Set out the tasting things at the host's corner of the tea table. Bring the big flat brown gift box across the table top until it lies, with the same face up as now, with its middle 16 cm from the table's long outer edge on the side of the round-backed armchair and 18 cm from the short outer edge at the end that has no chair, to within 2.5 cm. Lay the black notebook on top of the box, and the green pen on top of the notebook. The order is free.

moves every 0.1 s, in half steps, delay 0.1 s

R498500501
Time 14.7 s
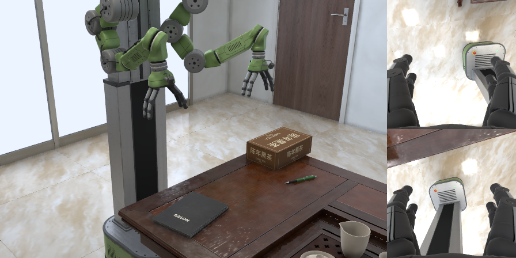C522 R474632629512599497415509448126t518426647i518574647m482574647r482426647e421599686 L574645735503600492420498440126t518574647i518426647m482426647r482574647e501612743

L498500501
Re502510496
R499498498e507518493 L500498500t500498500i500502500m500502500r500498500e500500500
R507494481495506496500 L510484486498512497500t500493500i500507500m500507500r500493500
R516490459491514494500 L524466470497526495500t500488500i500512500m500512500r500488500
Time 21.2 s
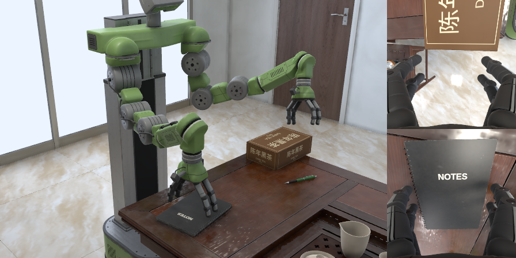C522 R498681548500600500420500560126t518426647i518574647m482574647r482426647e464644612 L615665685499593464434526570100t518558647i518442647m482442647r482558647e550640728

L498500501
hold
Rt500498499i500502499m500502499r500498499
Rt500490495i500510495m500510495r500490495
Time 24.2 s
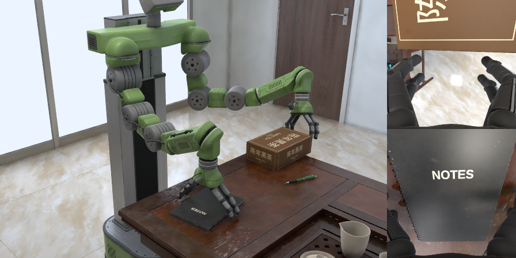C522 R511691558500600500421500561126t518399627i518602629m482602629r482398629e469653618 L615681685499593464434526570100t518558647i518442647m482442647r482558647e548652729

R498498501t500503502i500497502m500497502r500503502
Rt500508507i500491505m500491505r500509505
Rt500512510i500487508m500487508r500513508
Rt500512510i500487508m500487508r500513508
Rt500512509i500488508m500488508r500512508
Rt500512508i500488508m500488508r500512508
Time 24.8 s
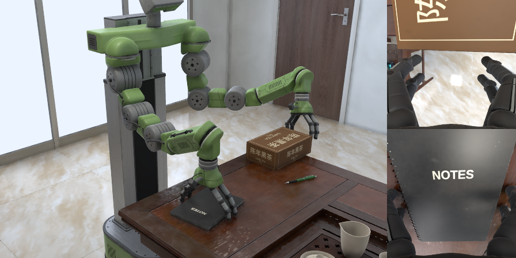C522 R511691558500600500421500561126t518412638i518589637m482589637r482411637e469653618 L615681685499593464434526570100t518558647i518442647m482442647r482558647e548652729

Rt500499499i500488508m500488508r500499500
Rt500503501i500494503m500494503r500505503
Rt500513505i500480507m500480507r500520507
Rt500525509i500467509m500467509r500538511
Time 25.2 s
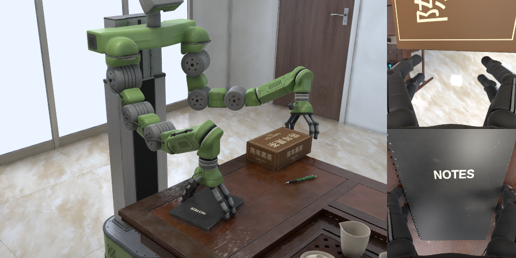C522 R511690558500600500421500561126t518414639i518584641m482584641r482413639e469652618 L615681685499593464434526570100t518558647i518442647m482442647r482558647e548652729

Rt500528509i500461509m500461509r500543511
hold
hold
R494478499500502500500 L490498492
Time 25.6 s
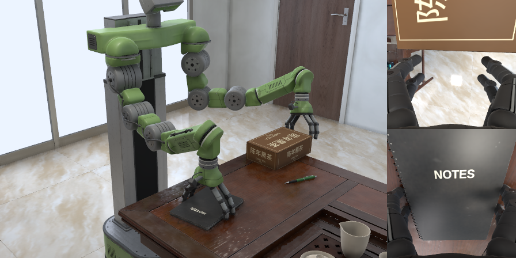C522 R511690558500600499421501561126t518417640i518583641m482583641r482416640e469653618 L615681685499593464434526570100t518558647i518442647m482442647r482558647e548652729

R488452496500504500500 L482498483
R471424485500512500500 L474498471500502500500
R453414478500520500500 L466498462498502501500
R442412473500524500500 L454498444
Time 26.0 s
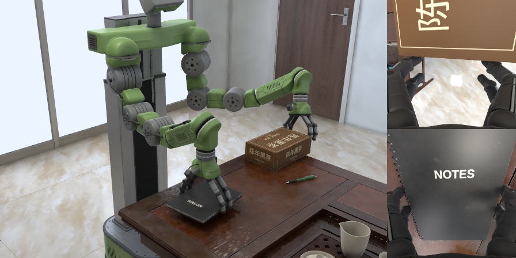C522 R506678555500600499426500567126t518417641i518583641m482583641r482416640e467644616 L611681680498593464434526571100t518558647i518442647m482442647r482558647e546653727

R442420473500526500500 L446498430498502501500
R452438476500522500500 L441498424
R466456484500516500500 L440500425498502501500
R483476492 L440500425497502502500
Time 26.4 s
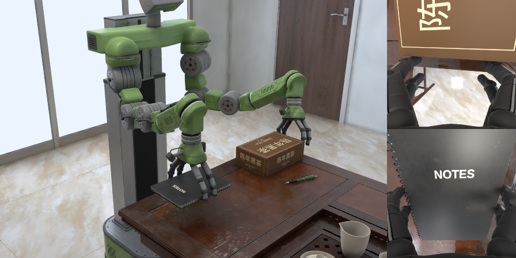C522 R497666550500600500437500577126t518417641i518583641m482583641r482416640e463631613 L600681665497593464435526571101t518559647i518442647m482442647r482558647e541657721

L441498424
L441498424499502503500t501499500e482504469
L440498425498502501500e482502469
L440500425497502502500
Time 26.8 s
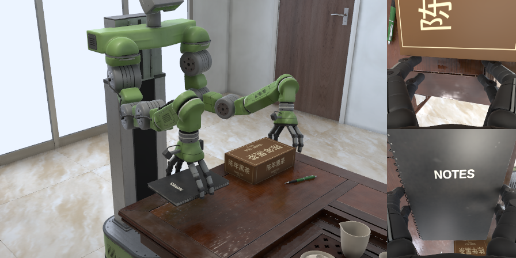C522 R496665549500600500437500578126t518417641i518583641m482583641r482416640e462630613 L588681649495593463436525572101t518558647i518442647m482442647r482558647e537658715

R497496502 L442500428497502502500
L452496440
L463498457
L479498478t501499500
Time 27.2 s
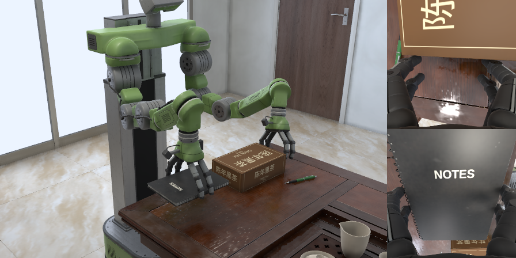C522 R496665549500600500437500578126t518417641i518583641m482583641r482416640e462630613 L579681638494593463436525573101t518558646i518442647m482442647r482558647e535659710

L491498494
L498498501
Rt500527509
hold
hold
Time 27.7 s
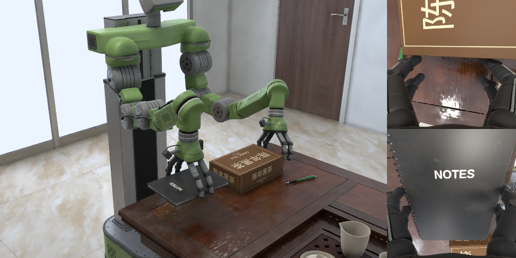C522 R496665549500600500437500578126t518417641i518583641m482583641r482416640e462630613 L577681635494592462436526573100t519558646i518442647m482442647r482558647e534659709

R500496504 L500498504
hold
Re498480508 Lt499500500
L500500504
hold
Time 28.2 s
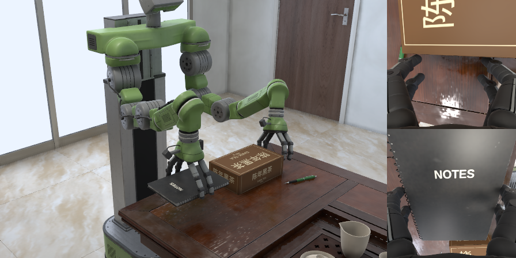C522 R496665549500600500437500578126t518417641i518583641m482583641r482416640e462630613 L577681636494592462436526572100t519558646i518442647m482442647r482558647e534659709

hold
L493498514
L482498521
L468498502
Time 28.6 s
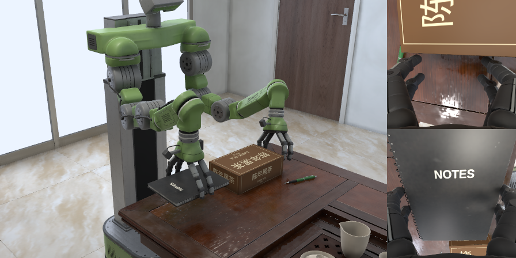C522 R496665549500600500437500578126t518417641i518583641m482583641r482416640e462630613 L577681637494592462436526572100t518558646i518442647m482442647r482558647e533660711

L457498473500498500500
R499496503 L446500449500496500500
L439500439500494500500
L436498434498494501500
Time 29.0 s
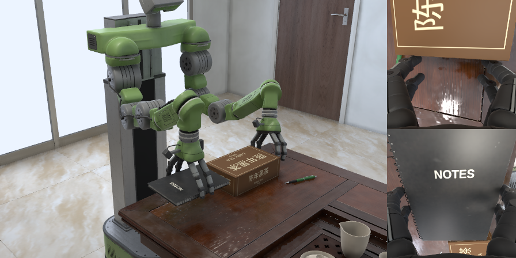C522 R496665549500600500437500578126t518417641i518583641m482583641r482416640e462630613 L570681633495592462435526571100t518558646i518442647m482442647r482558647e530661708

L439498435498496501500t501500500
Rt500528508i500463509m500463509 L441498433498496501500
L443498434
L445498433
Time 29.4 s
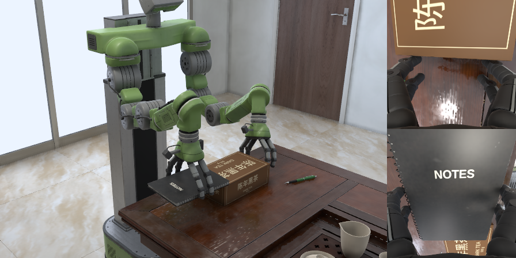C522 R496665549500600499437500578126t518417641i518583641m482583641r482416640e462630613 L556681617496592462432525569101t518559646i518442647m482442647r482558647e525661699

L447498432t501499501
L450498430
L450498430498502501500e487478454
L450498430e487474454
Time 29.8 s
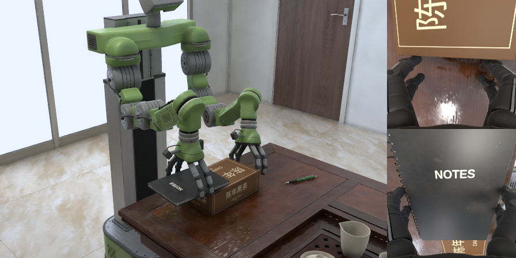C522 R496665549500600500437500578126t518417641i518583640m482583640r482417641e462630613 L547682604496593462432525569101t518559647i518442647m482442647r482558647e523659691

L452498429497504499500e485472455
L452498429496506500500t501499500i500501500
L453496430496506500500
L457496437498506501500
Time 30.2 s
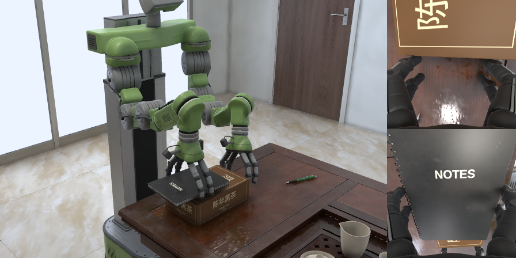C522 R496665549500600500437500578126t518417641i518583640m482583640r482417641e462630613 L536682587494592462435525571100t519559647i518442647m482442647r482558647e519651679

L462496444498506501500
L467496452497506499500t500499500
Ri500462510m500461510r500539510 L475496464497504499500i500499500
L493494485
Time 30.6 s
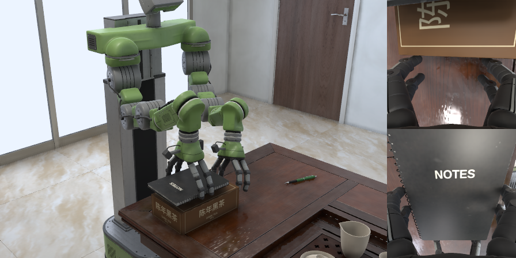C522 R496665549500600500437500578126t518417641i518583640m482583640r482417641e462630613 L529682577492592462437525574100t519558647i518443647m482442647r482558647e517646673

L509490506
L518488517
L518488517
L510494512t499500500
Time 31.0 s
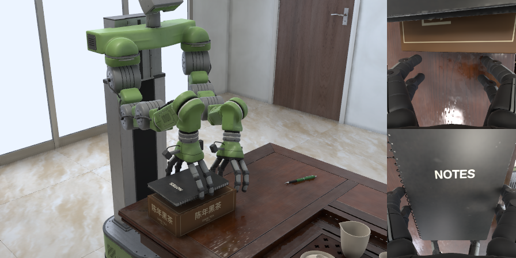C522 R496665549500600500437500578126t518417641i518583640m482583640r482417641e462630613 L529680575492592461438526574100t519558647i518442647m482442647r482558647e518645672

hold
L500498504
hold
hold
hold
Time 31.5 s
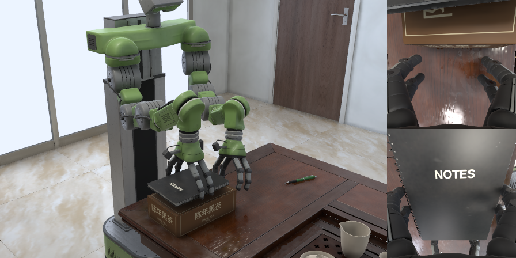C522 R496665549500600500437500578126t518417641i518583640m482583640r482417641e462630613 L530679576492592461438526574100t518558647i518442647m482442647r482558647e518645673

R506504510 L518490510504504495500
R512514516500498500500e505510508 L537482517510506489500e508482495
R514522517500496500500e504514509 L553474523513508482500
R509522513 L562472527514510481500
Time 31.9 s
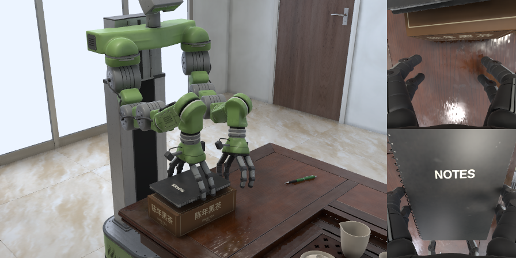C522 R498667551500600500437500577126t518417641i518583640m482583640r482417641e463631614 L535678578496594465441526577100t518558647i518442647m482442647r482558647e519643672

R505518508 L565468527516510480500
R500516504 L561474528516510480500
R499508503 L550476523514508484500
L536482519510506489500
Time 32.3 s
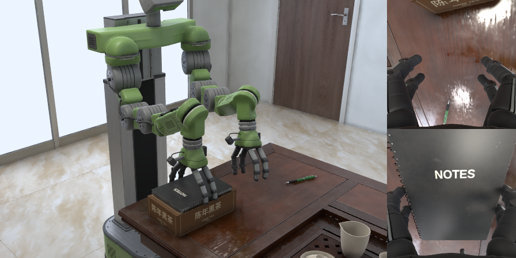C522 R499672551500600500436500577126t518417641i518583640m482583640r482417641e463635615 L548672584506597475450524583100t518558647i518442647m482442647r482558647e523635670

L519488511
hold
Rr500538510
hold
R499498503 Lt500501500
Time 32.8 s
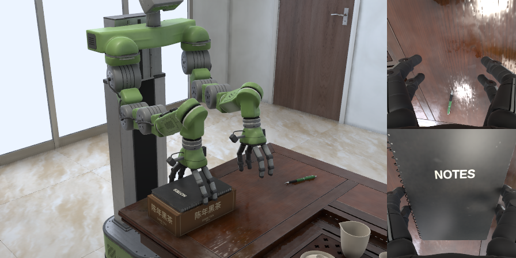C522 R499672552501600499436501577126t518417641i518583640m482583640r482417641e463636616 L552671585509597478453523585100t518558647i518442647m482442647r482558647e524631670

Lt500503500i500498500m500498500r500502500
Lt500508501i500492501m500493501r500507501
Lt500513500i500487500m500487500r500513500
Lt500509501i500487500m500487500r500513500
Lt500508499
hold
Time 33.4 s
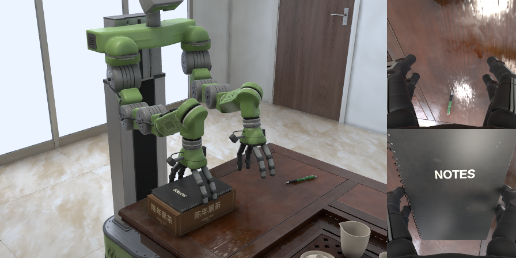C522 R499672551501600499436501577126t518417641i518583640m482583640r482417641e463636616 L552671585509597478453523585126t518570648i518428647m482428647r482572647e524631670

Lm500499500r500501500
hold
R499500503t500521507i500471509m500471509r500528509 L503498505501500497500t500496500i500503500m500503500r500497500
Rt500507503i500491504m500490504r500509504 L519502511505502492500t500490500i500508500m500509500r500491500
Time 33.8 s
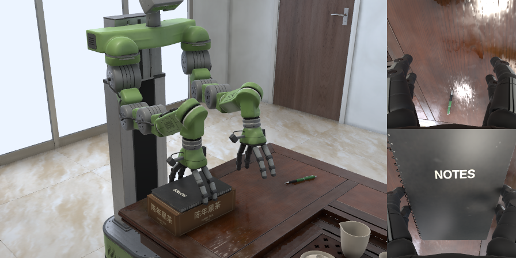C522 R499672551501600499436501577126t518417641i518583640m482583640r482417641e463636616 L552671585509597478453523585126t518574647i518426647m482426647r482574647e524631670

Rt500499500i500501500m500501500r500499500 L538504518510506489500t500488500i500511500m500512500r500488500
Rt500499499i500501499m500501499r500499499 L559508526515510483500t500490500i500511500m500511500r500489500
Rt500499499i500501499m500501499r500499499 L573510529516512478500t500493500i500511500m500511500r500489500
Rt500499498i500501498m500501498r500499498 L578512533520512475500t500495500i500511500m500511500r500489500
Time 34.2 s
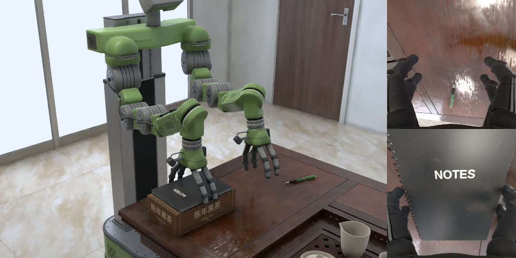C522 R499672551500600499436501577126t518415639i518586639m482586639r482414639e463636615 L561672589517597485459521589106t518560647i518439647m482439647r482561647e527629669

Rt500493495i500506496m500506496r500495496 L579510535520512475500t500495500i500511500m500511500r500489500
Rt500487490i500515491m500515491r500486491 L582510535519512474500t500495500i500511500m500511500r500489500
R498494504t500485489i500515491m500515491r500484491 L582512535519514474500t500493499i500511497m500511496r500489496
R492474503497500499500t500490492 L580512536520514473500t500492500i500511493m500511492r500489492
